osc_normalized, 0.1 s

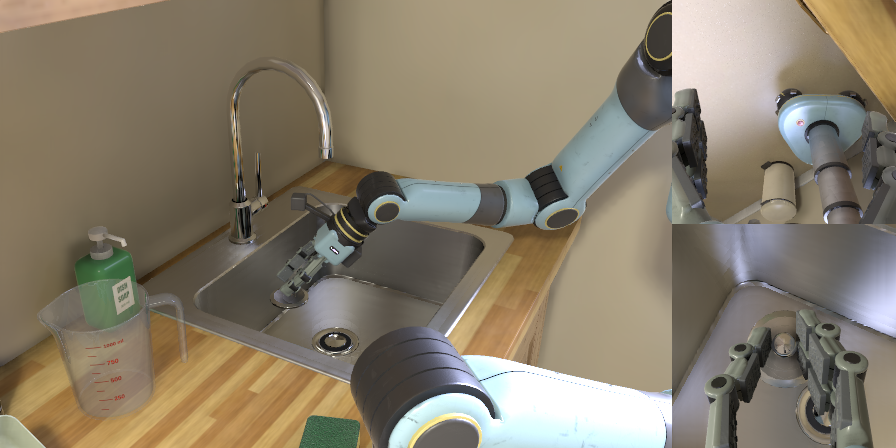R 562 -453 162, 65 -21 -73, -31 -95 -1, 20. L 615 241 280, 0 0 -100, 0 -100 0, 104. Camera 738 512 772, -24 -86 -45, -96 27 -1

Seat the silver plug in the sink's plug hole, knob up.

[-0.084, -0.032, -0.104, 0.000, 0.000, 0.000, 1.00, 0.000, 0.000, 0.000, 0.000, 0.000, 0.000, -1.00]
